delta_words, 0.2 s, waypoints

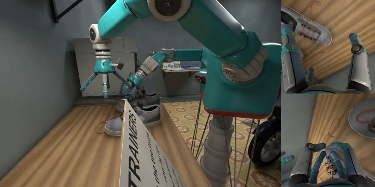R -97 225 698, -69 69 -21, 72 62 -32, 20, tips 0 -17 123, 17 0 123, 0 17 123, -16 0 123. L -143 156 542, 0 100 -1, 16 -1 -99, 126, tips 0 73 123, 96 0 109, 0 -73 123, -96 0 108. Base. Camera 364, -1 30 95, 100 3 0

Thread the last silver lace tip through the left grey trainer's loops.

R right 30 up 31 tipnear 3 cw 1 tipright 7 open 40t500478500i523500501m500523501r477500501 L down 1t500499500i500500500m500501500r500500500 B500500500
